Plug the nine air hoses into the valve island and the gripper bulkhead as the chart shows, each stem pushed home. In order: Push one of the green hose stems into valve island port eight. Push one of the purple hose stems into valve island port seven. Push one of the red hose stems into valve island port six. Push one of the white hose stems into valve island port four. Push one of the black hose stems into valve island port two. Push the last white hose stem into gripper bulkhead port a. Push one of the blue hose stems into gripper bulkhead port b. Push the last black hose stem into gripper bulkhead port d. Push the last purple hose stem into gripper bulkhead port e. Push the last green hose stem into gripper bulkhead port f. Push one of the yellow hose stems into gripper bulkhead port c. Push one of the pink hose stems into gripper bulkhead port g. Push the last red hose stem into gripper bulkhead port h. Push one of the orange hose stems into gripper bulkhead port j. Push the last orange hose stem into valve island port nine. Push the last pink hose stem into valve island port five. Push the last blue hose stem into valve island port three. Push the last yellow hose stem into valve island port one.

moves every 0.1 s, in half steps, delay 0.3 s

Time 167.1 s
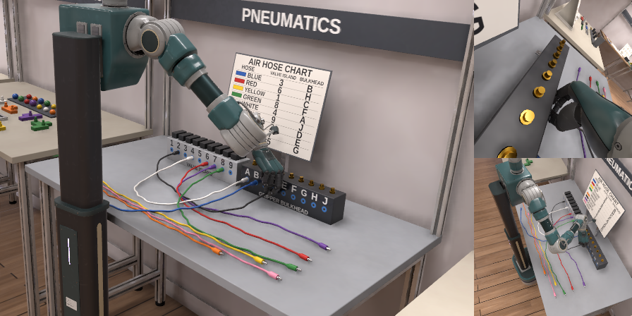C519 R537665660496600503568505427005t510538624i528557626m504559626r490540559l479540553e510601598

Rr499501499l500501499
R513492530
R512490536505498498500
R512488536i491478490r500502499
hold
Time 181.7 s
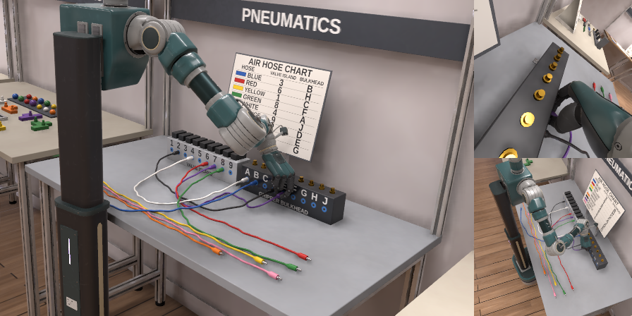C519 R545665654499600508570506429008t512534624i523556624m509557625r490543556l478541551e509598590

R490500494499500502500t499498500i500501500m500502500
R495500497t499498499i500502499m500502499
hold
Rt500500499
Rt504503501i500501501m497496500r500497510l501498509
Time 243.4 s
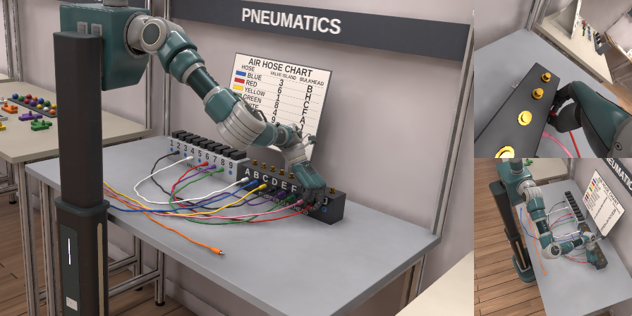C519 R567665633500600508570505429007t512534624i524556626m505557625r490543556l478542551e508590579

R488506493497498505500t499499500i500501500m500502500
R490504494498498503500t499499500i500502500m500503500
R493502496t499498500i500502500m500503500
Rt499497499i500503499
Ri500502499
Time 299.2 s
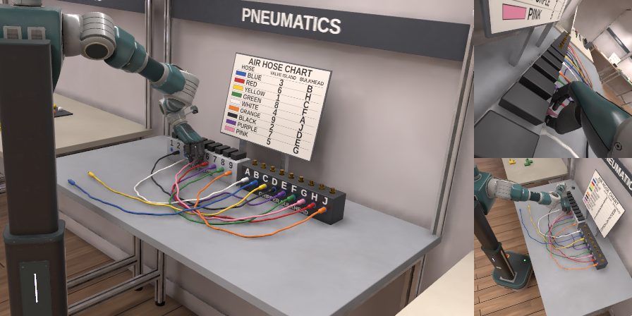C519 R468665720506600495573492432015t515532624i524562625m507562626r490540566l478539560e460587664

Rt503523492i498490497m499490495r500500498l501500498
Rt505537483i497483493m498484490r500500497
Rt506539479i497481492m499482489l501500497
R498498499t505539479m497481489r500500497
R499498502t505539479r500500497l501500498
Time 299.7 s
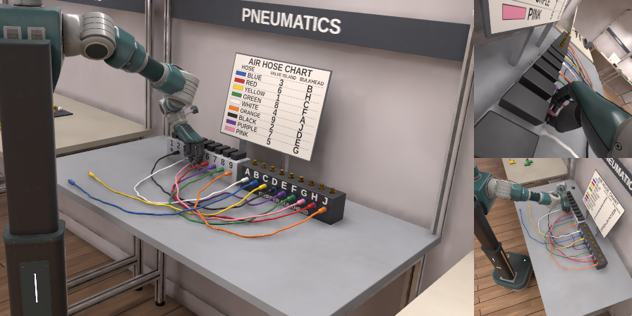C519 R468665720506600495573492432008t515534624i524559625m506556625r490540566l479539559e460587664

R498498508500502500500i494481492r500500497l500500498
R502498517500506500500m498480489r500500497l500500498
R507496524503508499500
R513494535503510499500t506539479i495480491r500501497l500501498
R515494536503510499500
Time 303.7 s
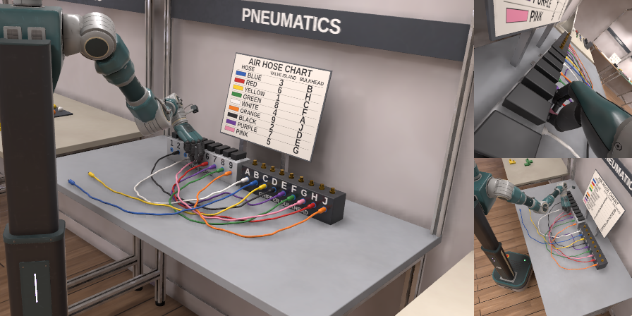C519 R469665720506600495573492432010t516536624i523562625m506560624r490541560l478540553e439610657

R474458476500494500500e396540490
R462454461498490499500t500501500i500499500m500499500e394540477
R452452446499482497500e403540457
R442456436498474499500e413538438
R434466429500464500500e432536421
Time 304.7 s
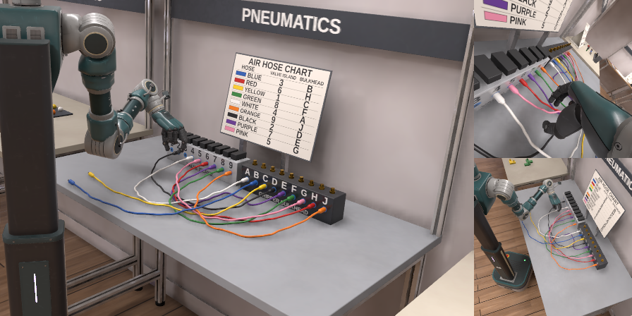C519 R450649701506600498590494456040t515520624i524574625m506574625r490540566l478539559e406627635

R422498431500452504500e517498395
R422498431500452504500e525492397
R422498431498454503500e531484403
R423498432498454503500e543478414
R423500432498452503500e545474420
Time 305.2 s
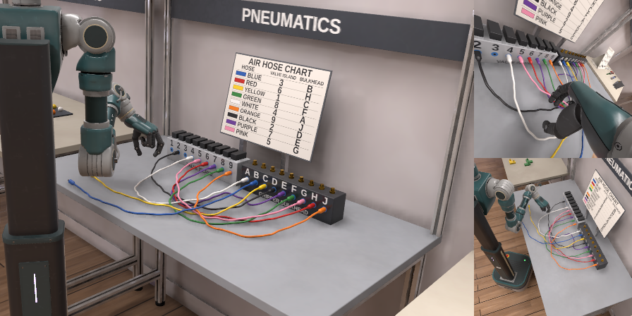C519 R430648683505600500600495500040t515520624i524574625m506574625r490540566l478539559e409630605

R425500433498452503500e538470423
R425498433498452503500e536468431
R428498437498456503500e538468441
R436500446498462503500
R452500459498472503500
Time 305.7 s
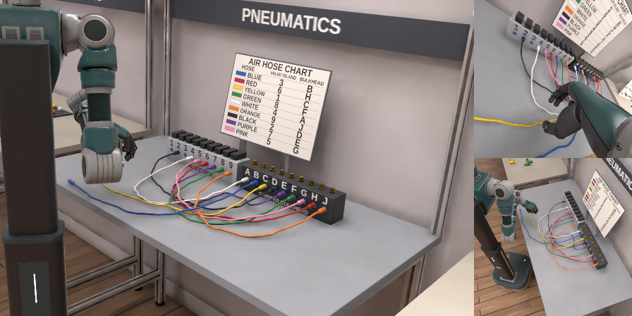C519 R409648665503600500590497543040t515520624i524574625m506574625r490540566l478539559e419624581

R475500479499486502500
hold
hold
hold
hold
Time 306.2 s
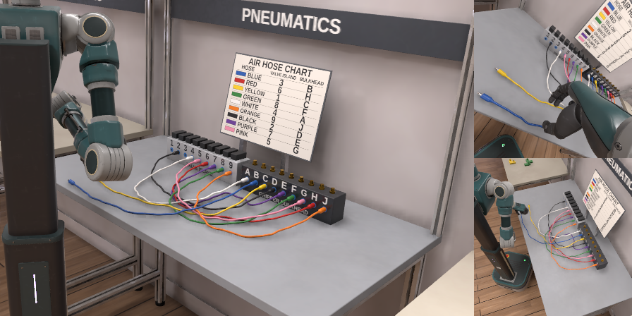C519 R395647653501600500573499568040t515520624i524574625m506574625r490540566l478539559e426618570

R497500501
R498502503
hold
hold
hold
B505503500
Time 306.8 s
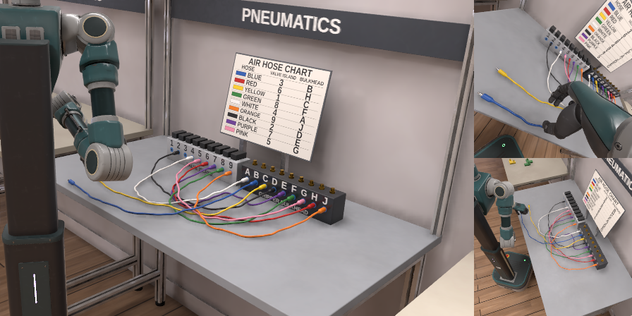C519 R395647653500600500573500568040t515520624i524574625m506574625r490540566l478539559e426618571

B516510500
B530518500
B540525500
B546529500
B546529500
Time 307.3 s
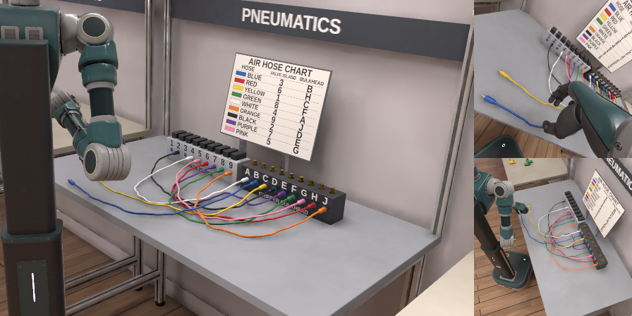C519 R393647656500600500573500568040t515520624i524574625m506574625r490540566l478539559e423618573

B540525500
B529518500
B515510500
hold
hold
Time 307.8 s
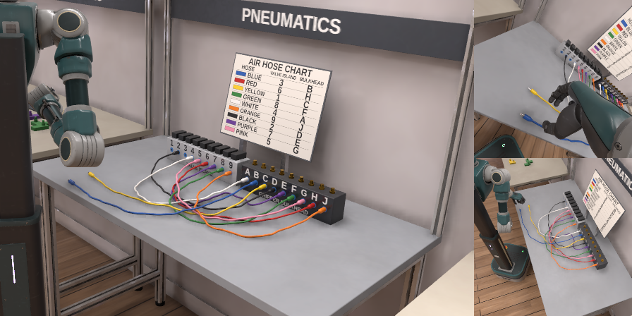C519 R371648676501600500573500568040t515520624i524574625m506574625r490540566l478539559e404618591

hold
hold
hold
hold
hold
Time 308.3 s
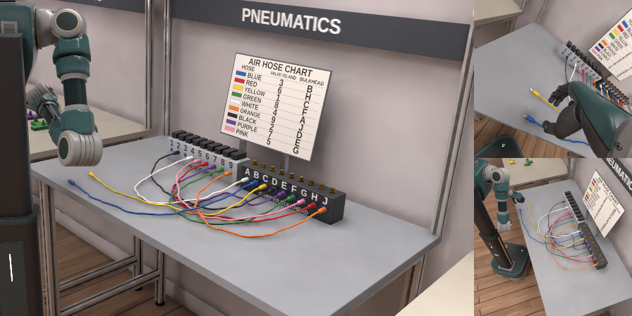C519 R371647676500600500573500568040t515520624i524574625m506574625r490540566l478539559e401618594

hold
hold
R497522498
R496544495502500501500
R496554495e522494498
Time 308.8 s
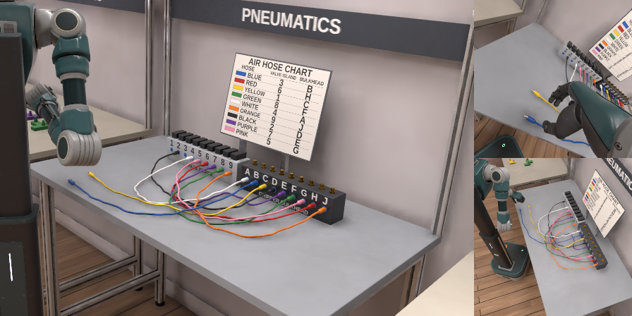C519 R370647677500600500573500568040t515520624i524574625m506574625r490540566l478539559e400618594

R496556495502502501500e539500520
R497554498e544504532
R498546499e538502530
R498538499e522502519
R497528501e510500508
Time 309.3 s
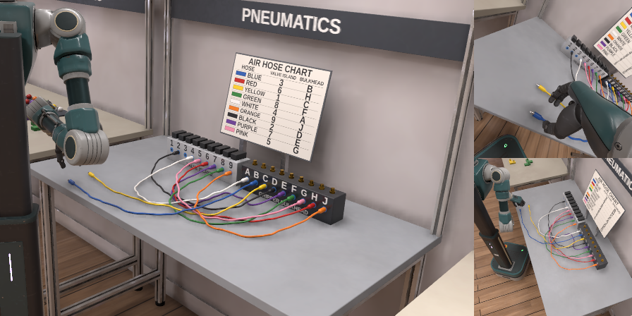C519 R369660676500600501574499567040t515520624i524574625m506574625r490540566l478539559e405617595

R497516501
hold
hold
hold
R498500499
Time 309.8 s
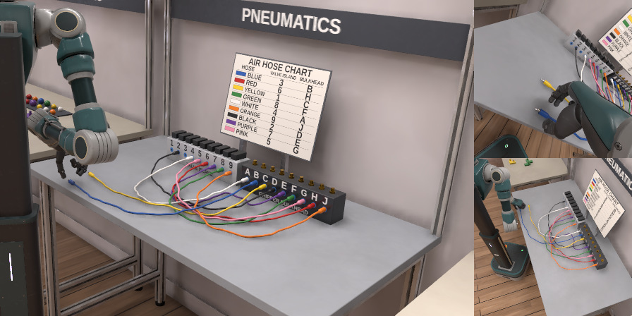C519 R369668676500600501574500567040t515520624i524574625m506574625r490540566l478539559e410617599

hold
R499500497
hold
R498500499
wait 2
R496510503t500505500i500496500m500496500
R497520505500498500500
R497526505i500496500m500496500
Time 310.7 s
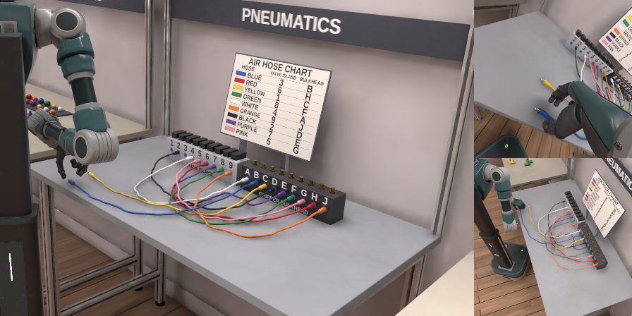C519 R369668676500600501574500567040t515520624i524574625m506574625r490540566l478539559e410617599

R499524502t500504500i500496500m500496500
R497520501t500504500i500496500m500496500
R498516499t500504500i500496500m500496500
Rt500504500i500496500m500496500
Rt500504500i500496500m500496500
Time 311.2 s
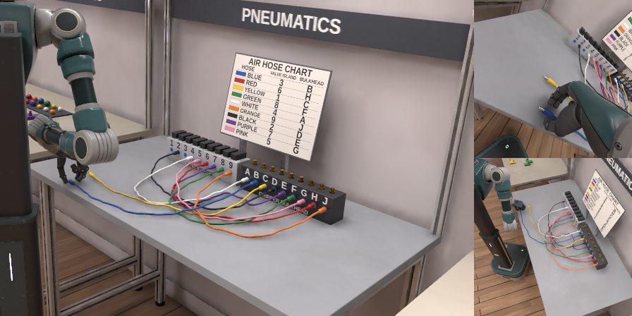C519 R369673677500600501573500568028t515525624i524568625m506568625r490540566l478539559e410618600

R500504500t500504500i500496500m500496500
Rt500505500i500496500m500496500
Rt500505500i500496500m500496500
Rt500506499i500496500m500496500
Rt500507499i500496500m500496500
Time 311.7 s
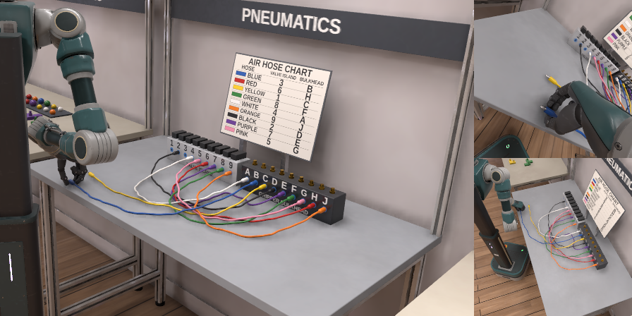C519 R369674677499600501573500568018t515529625i524562625m506562625r490540566l478539559e410618600

Rt500507499i500495500m500496500
Rt500504499i500499500m500499500
Rt501510497i499497498m500497498r500500498l501500499
R500502500t501516494i498494497m499494496r500500497l501500497
R500496500t502518494i498493497m499493496
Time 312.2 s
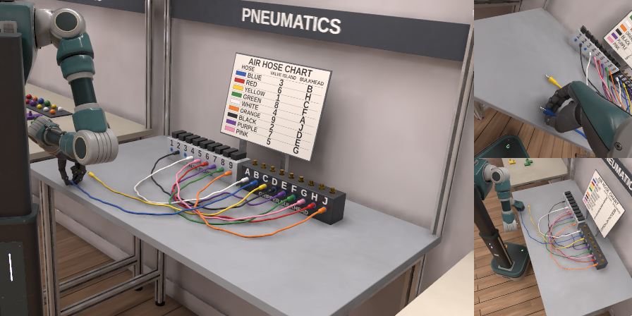C519 R369674677499600501573500568011t515532625i524557626m506557626r490540566l478539559e410618600

R499484502r500500497l501500497
R504470505498502499500i499492497r500500497
R511460509500506500500t501516495l500500498e507500504
R526450515501512498500r500500497l500500498
R538446521501518498500
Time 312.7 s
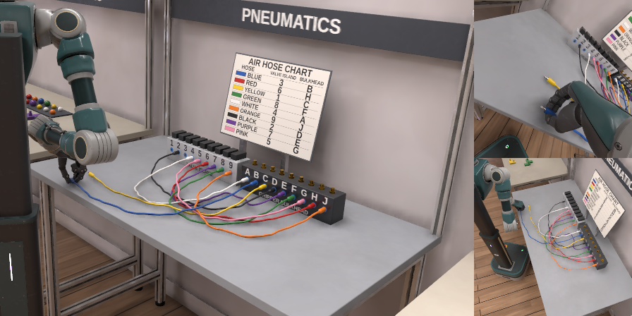C519 R369672677499600501574500568009t515534624i523558625m506557625r490540562l479539556e410618600

R547452526501524498500m500492497r500501497l500501498
R553464532499530497500
R558480535499538497500e479518525
R562494537500546496500r500501498l500501499e473522533
R566502537501548494500e470524538
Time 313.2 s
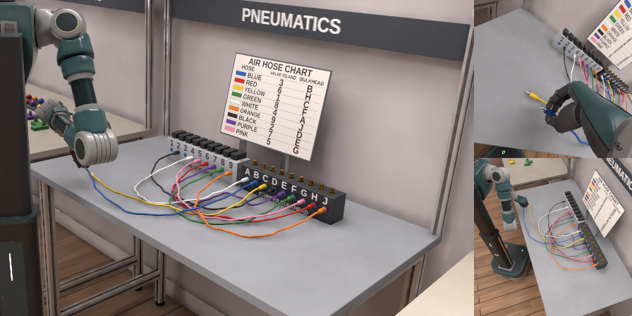C519 R380659682500600501584499555009t515534624i524558625m506558625r490540558l479540553e410618601

R566502537500548496500e469524542
R566502537500548496500r500502499l500501499e473522549
R566502537500548496500e476520555
R566502537500548496500
R568502538500548496500e464518565
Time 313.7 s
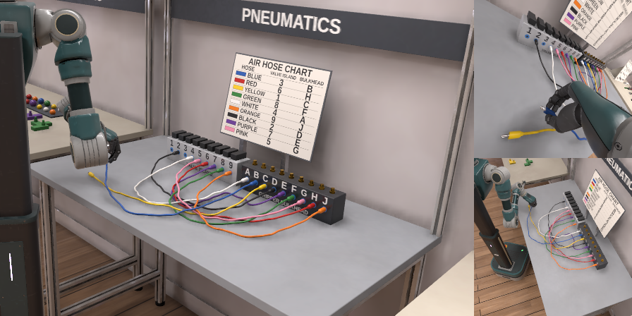C519 R398658692503600500599497515009t515534624i524557625m507558625r490542556l478541551e403624610

R568502538500548496500e445518570
R568500538500546496500e440514579
R568500538498546495500e449508588
R568502538498548495500e462500598
R568502538500548496500e477492604
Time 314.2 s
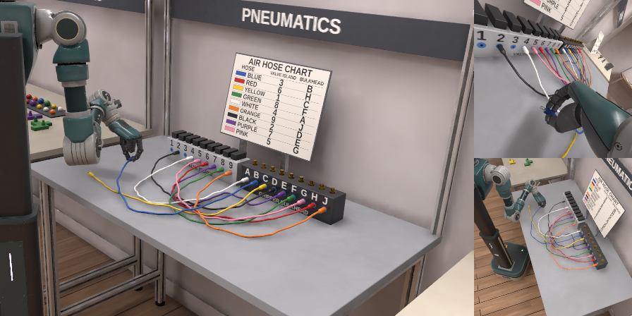C519 R417659702505600498595494470009t515534624i524557625m507558625r490543556l478542551e393629627

R567502540500544496500e494484602
R562506546500528496500
R557510550501512498500
R555512554501504498500
R552512554501504498500
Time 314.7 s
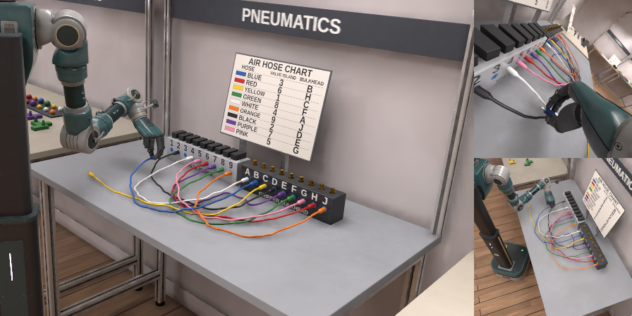C519 R435660713506600494574492434009t515534624i524557625m507558625r490543556l478542551e384628653

R544510548
R535508536503502499500
R520502518
hold
hold
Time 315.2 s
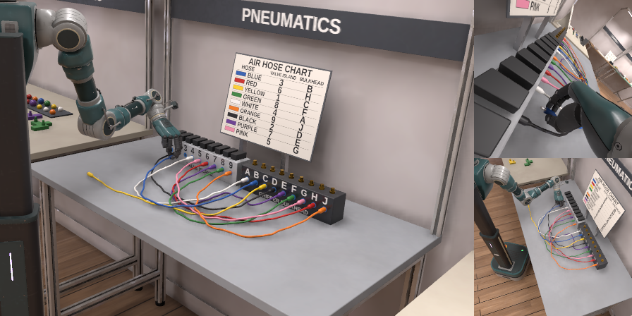C519 R449664728506600494571491430009t515534624i524557625m507558625r490543556l478542551e392622671

hold
hold
R498500499
R503500502500498500500
R511502509499494502500
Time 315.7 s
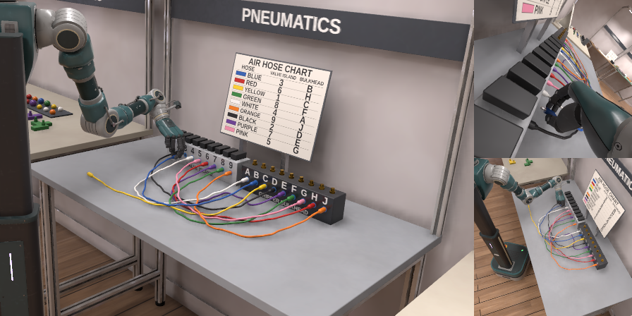C519 R451665729506600495571492430009t515534624i524557625m507558625r490543556l478542551e394620674

R516502511499494502500t503516495m499491496
R512500511
R509498509
R506498506
R503498502
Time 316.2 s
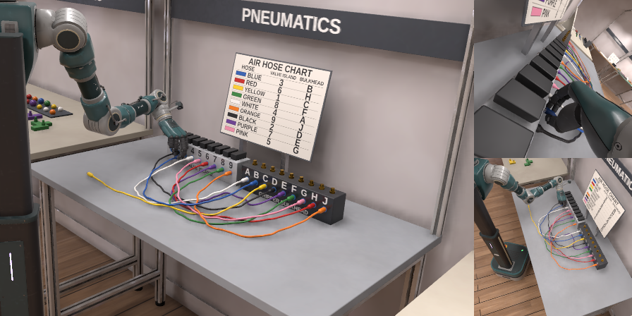C519 R453665732505600494573492432009t515534624i524557625m506557625r490543556l478542551e396619675

hold
R500498500
hold
hold
R505498507504504497500t503523491i498490496m499489494
R509498517506508494500t503525490i498489496m499488493
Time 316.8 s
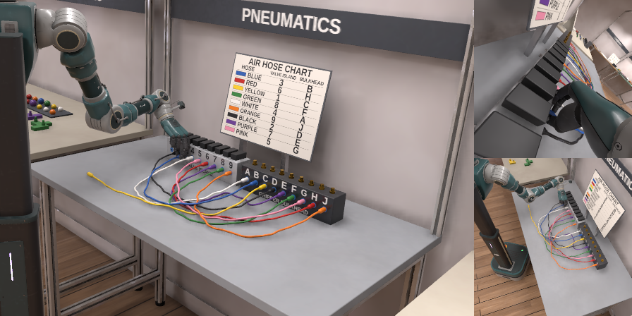C519 R455665733505600494573492432009t515534624i524557625m506557625r490543556l478542551e397618677

R509496517506506494500
Ri498488496
hold
hold
R502498501499496502500t503512496i499494498m500493497
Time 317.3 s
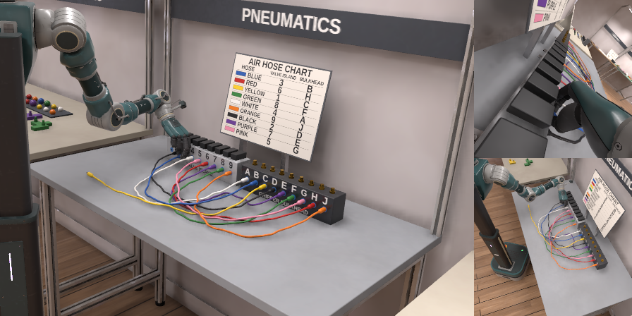C519 R455665735508600496570492429008t514535624i524558625m505558625r490543556l478542551e398616680

R500500496495492504500t501500500i500501500m500499500
R494502490t500499500m500501500
R487504486499496502500t499499500i500502500m500502500
R487504486t499499500i500502500m500502500
Rt499498500i500502500m500502500
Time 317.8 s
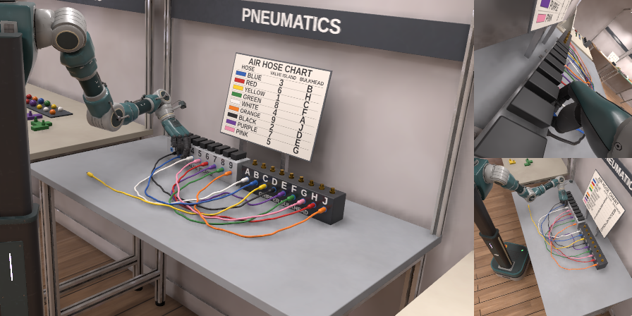C519 R456665735506600495572492431010t514533624i524558625m506558625r490543556l478542551e398616679

hold
Rt500499500m500502500r500499502l500499501
Rt501500500i500501500r500498504l500498504
Rr500497505l501497504
Rm501501500r500499506l501499505
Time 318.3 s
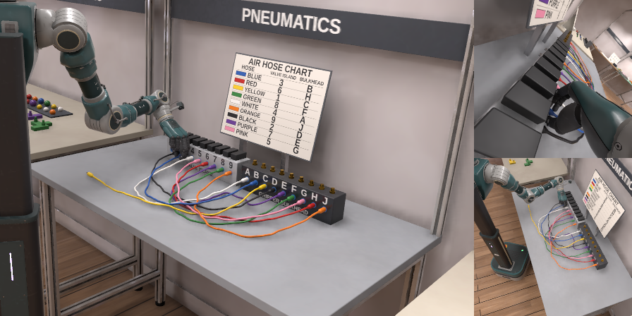C519 R454666733506600494573492432016t514531624i524561626m506561625r490543556l478542551e396618677

R500496496
Rr500500504l500500503
hold
Rl500500502
Rr500500501
